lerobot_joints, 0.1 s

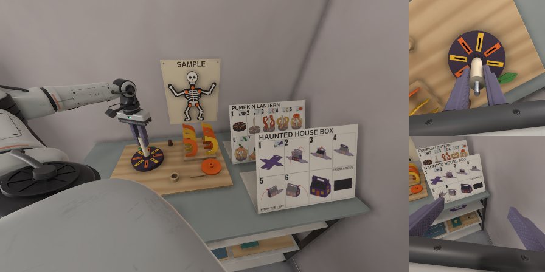R joints 77 105 -14 112 -47 88 6, 310 -353 512, 69 46 -57, 48 -87 -12, 128. L joints 67 109 -73 93 -83 84 -163, 257 638 127, 0 0 -100, -53 85 0, 25. Torso joints 399. Base. Head 47 36. Camera 129 64 535, 55 60 -58, 74 -68 0
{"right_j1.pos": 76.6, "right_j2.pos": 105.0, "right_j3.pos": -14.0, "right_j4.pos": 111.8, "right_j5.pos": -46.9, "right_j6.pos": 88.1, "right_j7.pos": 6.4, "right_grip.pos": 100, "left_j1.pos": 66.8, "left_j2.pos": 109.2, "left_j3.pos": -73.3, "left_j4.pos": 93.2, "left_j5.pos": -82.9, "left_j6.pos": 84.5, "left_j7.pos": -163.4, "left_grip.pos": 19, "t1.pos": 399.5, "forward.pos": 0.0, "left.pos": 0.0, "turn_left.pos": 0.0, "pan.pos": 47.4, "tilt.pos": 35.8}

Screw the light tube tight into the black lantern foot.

{"right_j1.pos": 76.7, "right_j2.pos": 105.1, "right_j3.pos": -14.1, "right_j4.pos": 111.7, "right_j5.pos": -46.8, "right_j6.pos": 88.1, "right_j7.pos": 6.4, "right_grip.pos": 100, "left_j1.pos": 66.8, "left_j2.pos": 109.2, "left_j3.pos": -73.4, "left_j4.pos": 93.3, "left_j5.pos": -82.9, "left_j6.pos": 84.3, "left_j7.pos": -163.3, "left_grip.pos": 31, "t1.pos": 399.4, "forward.pos": -0.1, "left.pos": -0.1, "turn_left.pos": 0.0, "pan.pos": 47.4, "tilt.pos": 35.8}
